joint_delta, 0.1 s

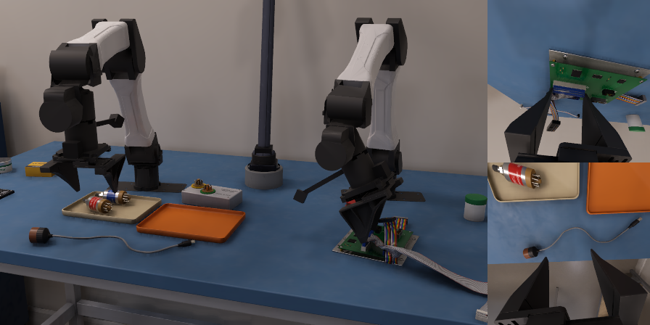R joints 0 25 75 80 90 2, 397 -295 117, -1 1 -100, 2 100 1, 75. L joints 20 14 108 57 120 88, 380 232 38, 18 47 -87, -92 38 1, 54. Camera 1379 124 467, -95 -12 -28, -13 99 -1

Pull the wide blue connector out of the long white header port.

L500483520480500500490
